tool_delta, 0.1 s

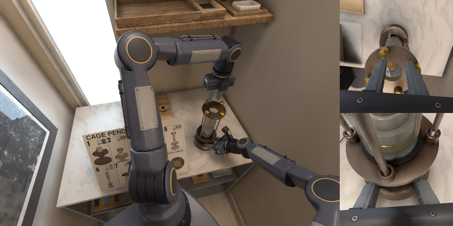R 221 773 439, -48 70 53, 74 0 68, 50. L 192 490 497, 0 100 0, 97 0 26, 30. Base. Head 54 50. Camera 1540, 0 77 64, 100 0 0

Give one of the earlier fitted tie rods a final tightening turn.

R494498505500499500500 L505490500501500452500 B500500500 E499500
